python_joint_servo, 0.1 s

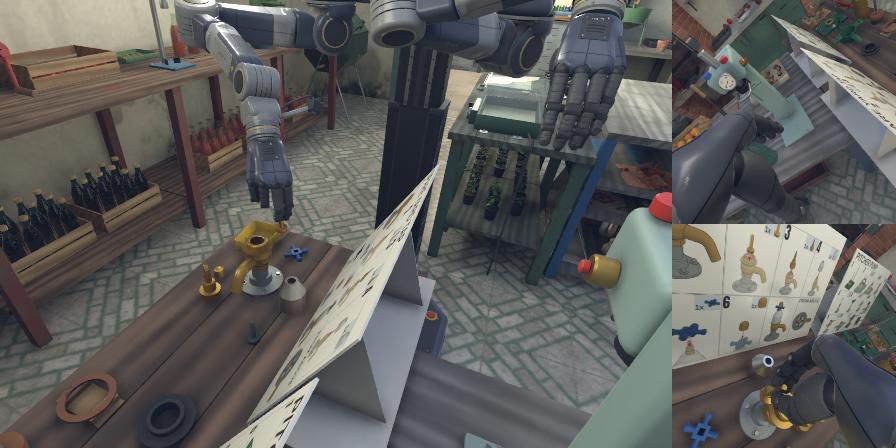R joints 46 92 -103 101 77 -41 22, 507 -105 159, 0 0 -100, 77 64 0, 2, tips 15 37 123, 23 54 125, 7 54 125, -10 41 58, -22 41 53. L joints -36 105 60 114 -79 -104 -75, 422 293 374, 0 0 -100, -100 0 0, 96, tips 15 12 123, 21 -106 124, 4 -106 125, -13 -107 122, -28 -104 102. Torso joints 609. Base. Camera 1022 224 546, -76 -32 -56, -41 91 4
right.servo_j([0.802, 1.612, -1.799, 1.759, 1.339, -0.720, 0.379])
right.gripper.move(0.002)
right.move_thumb(0.015, 0.037, 0.123)
right.move_index(0.023, 0.054, 0.125)
right.move_middle(0.007, 0.054, 0.125)
right.move_ring(-0.010, 0.041, 0.058)
right.move_little(-0.022, 0.041, 0.053)
left.servo_j([-0.634, 1.833, 1.039, 1.984, -1.385, -1.812, -1.307])
left.gripper.move(0.096)
left.move_thumb(0.015, 0.012, 0.123)
left.move_index(0.021, -0.106, 0.124)
left.move_middle(0.004, -0.106, 0.125)
left.move_ring(-0.013, -0.107, 0.122)
left.move_little(-0.028, -0.104, 0.102)
torso.move(0.609)
base.move(0.000, 0.000, 0.000)

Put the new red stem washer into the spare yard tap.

right.servo_j([0.821, 1.621, -1.776, 1.661, 1.487, -0.722, 0.195])
right.gripper.move(0.000)
right.move_thumb(0.016, 0.042, 0.122)
right.move_index(0.023, 0.052, 0.124)
right.move_middle(0.006, 0.052, 0.123)
right.move_little(-0.021, 0.040, 0.053)
left.servo_j([-0.634, 1.835, 1.037, 1.983, -1.387, -1.813, -1.306])
torso.move(0.608)
